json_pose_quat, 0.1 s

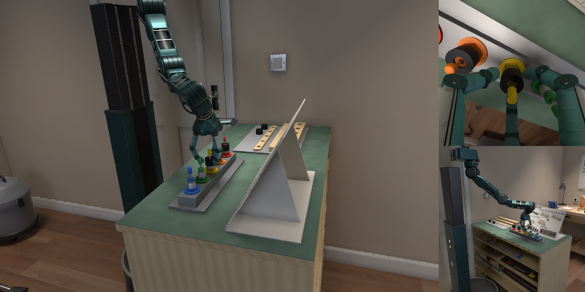R 451 -287 950, 0 1 -100, 2 -100 -1, 41, tips 0 -29 153, 25 14 153, -25 15 152. Base. Camera 905 -1141 1332, -41 85 -33, 91 42 -7
{"arm": {"position": [0.451, -0.287, 0.950], "rotation": [0.003, -1.000, -0.011, -0.001], "gripper": 0.041, "thumb": [0.000, -0.029, 0.153], "index": [0.025, 0.014, 0.153], "middle": [-0.025, 0.015, 0.152]}, "base": [0.000, 0.000, 0.000]}

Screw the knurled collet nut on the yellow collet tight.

{"arm": {"position": [0.450, -0.286, 0.950], "rotation": [0.002, -1.000, -0.011, -0.001], "index": [0.025, 0.015, 0.153]}, "base": [0.000, 0.000, -0.001]}
